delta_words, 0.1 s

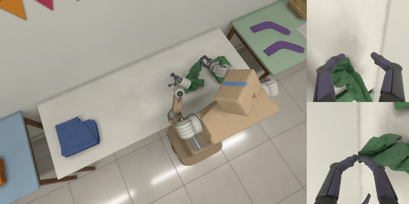R 347 1218 765, -35 57 75, 18 82 -54, 0, tips 0 -7 147, 0 8 148. L 129 1305 631, -23 85 48, -37 -53 76, 66, tips 0 41 146, 0 -41 147. Base. Camera 1512, -2 94 33, 100 2 0

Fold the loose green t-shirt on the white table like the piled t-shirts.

R left 4 up 29 near 4 tipaway 5 ccw 1 tipleft 1t500527483i500461474 L right 0 open 1t500500500i500500500 B500500500
